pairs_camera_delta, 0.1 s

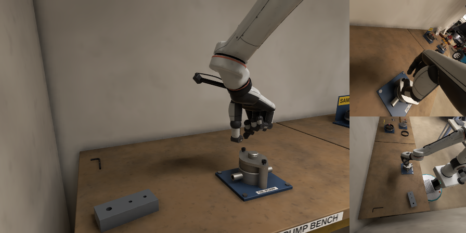R 220 78 764, 2 96 27, 70 -21 68, 7, tips 24 46 155, 25 88 157, 9 61 105, -14 57 92, -31 57 82. Base. Camera 399, -3 -97 -26

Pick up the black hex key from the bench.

position x=-13 y=-21 z=-5 rotation rx=-0.3 ry=-8.2 rz=-2.2 grip=-1 thumb thumb_x=+1 thumb_y=+0 thumb_z=+0 index index_x=+0 index_y=-1 index_z=+1 middle middle_x=+0 middle_y=+0 middle_z=+1 ring ring_x=+0 ring_y=+0 ring_z=+2 little little_x=+0 little_y=+0 little_z=+1 | base forward=+0 left=+0 turn_left=+0.0
